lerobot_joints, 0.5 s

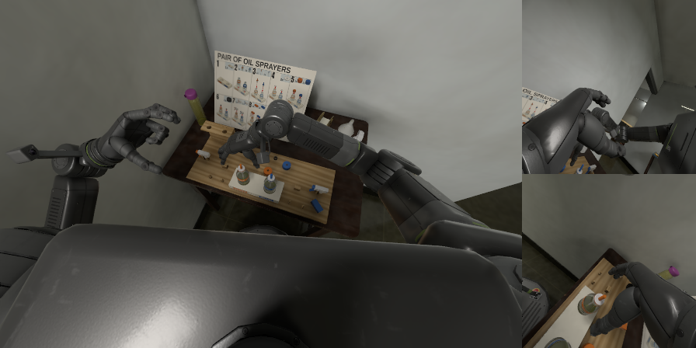R joints 51 16 -68 103 65 -68 -9, 342 95 915, -7 2 -100, 10 100 1, 96, tips 15 -12 123, 24 106 124, 6 106 125, -10 40 66, -22 39 60. L joints -20 36 25 126 144 -66 -8, 242 206 1153, -32 -95 -1, -82 28 -50, 87, tips 15 4 124, 23 -97 126, 7 -98 126, -10 -40 66, -21 -39 59. Torso joints 356. Base. Head 4 64. Camera 55 6 1427, 44 3 -90, 6 -100 0
{"right_j1.pos": 51.4, "right_j2.pos": 16.1, "right_j3.pos": -68.2, "right_j4.pos": 102.5, "right_j5.pos": 64.6, "right_j6.pos": -68.1, "right_j7.pos": -9.4, "right_grip.pos": 100, "right_thumb_x.pos": 15.4, "right_thumb_y.pos": -12.1, "right_thumb_z.pos": 122.9, "right_index_x.pos": 23.7, "right_index_y.pos": 105.9, "right_index_z.pos": 124.0, "right_middle_x.pos": 5.9, "right_middle_y.pos": 105.8, "right_middle_z.pos": 125.5, "right_ring_x.pos": -10.1, "right_ring_y.pos": 40.0, "right_ring_z.pos": 66.0, "right_little_x.pos": -21.6, "right_little_y.pos": 38.8, "right_little_z.pos": 59.8, "left_j1.pos": -19.8, "left_j2.pos": 36.4, "left_j3.pos": 25.0, "left_j4.pos": 125.9, "left_j5.pos": 144.4, "left_j6.pos": -66.4, "left_j7.pos": -7.5, "left_grip.pos": 90, "left_thumb_x.pos": 14.8, "left_thumb_y.pos": 4.4, "left_thumb_z.pos": 124.1, "left_index_x.pos": 23.3, "left_index_y.pos": -96.9, "left_index_z.pos": 125.6, "left_middle_x.pos": 6.7, "left_middle_y.pos": -97.5, "left_middle_z.pos": 125.7, "left_ring_x.pos": -9.6, "left_ring_y.pos": -40.0, "left_ring_z.pos": 65.8, "left_little_x.pos": -21.0, "left_little_y.pos": -39.1, "left_little_z.pos": 59.3, "t1.pos": 356.4, "forward.pos": 0.0, "left.pos": 0.0, "turn_left.pos": 0.0, "pan.pos": 3.7, "tilt.pos": 63.6}

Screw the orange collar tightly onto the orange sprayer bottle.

{"right_j1.pos": 52.1, "right_j2.pos": 22.1, "right_j3.pos": -67.1, "right_j4.pos": 103.5, "right_j5.pos": 68.6, "right_j6.pos": -66.8, "right_j7.pos": -15.0, "right_grip.pos": 62, "right_thumb_x.pos": 15.4, "right_thumb_y.pos": 12.2, "right_thumb_z.pos": 124.7, "right_index_x.pos": 23.7, "right_index_y.pos": 82.8, "right_index_z.pos": 125.7, "right_middle_x.pos": 5.9, "right_middle_y.pos": 84.8, "right_middle_z.pos": 125.3, "right_ring_x.pos": -10.1, "right_ring_y.pos": 40.1, "right_ring_z.pos": 65.2, "right_little_x.pos": -21.4, "right_little_y.pos": 38.8, "right_little_z.pos": 59.9, "left_j1.pos": -19.8, "left_j2.pos": 36.5, "left_j3.pos": 25.0, "left_j4.pos": 126.0, "left_j5.pos": 144.4, "left_j6.pos": -66.3, "left_j7.pos": -7.4, "left_grip.pos": 90, "left_thumb_x.pos": 14.9, "left_thumb_y.pos": 4.3, "left_thumb_z.pos": 124.1, "left_index_x.pos": 23.1, "left_index_y.pos": -97.7, "left_index_z.pos": 125.5, "left_middle_x.pos": 6.7, "left_middle_y.pos": -97.7, "left_middle_z.pos": 125.7, "left_ring_x.pos": -9.6, "left_ring_y.pos": -39.9, "left_ring_z.pos": 65.8, "left_little_x.pos": -21.6, "left_little_y.pos": -39.2, "left_little_z.pos": 58.8, "t1.pos": 355.9, "forward.pos": 0.0, "left.pos": 0.0, "turn_left.pos": 0.0, "pan.pos": 3.7, "tilt.pos": 63.6}
